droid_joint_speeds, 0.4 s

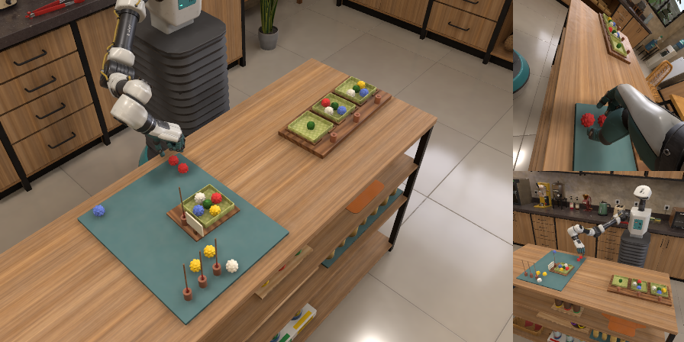R joints 46 45 73 74 -103 -64, 523 -451 63, 1 0 -100, 44 90 0, 27, tips 15 17 125, 15 77 126, 7 43 74, -10 40 66, -22 39 59. Torso joints 256. Base. Camera 1503 -1061 1095, -50 50 -71, 71 70 0

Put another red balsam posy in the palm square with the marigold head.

[-0.07, -0.06, -0.09, -0.08, 0.10, -0.11, 0.86, 0.000, 0.017, 0.000, 0.000, -0.020, 0.000, 0.000, 0.000, 0.000, 0.000, 0.000, 0.000, 0.000, 0.000, 0.000, 0.000, 0.000, 0.000, 0.000]
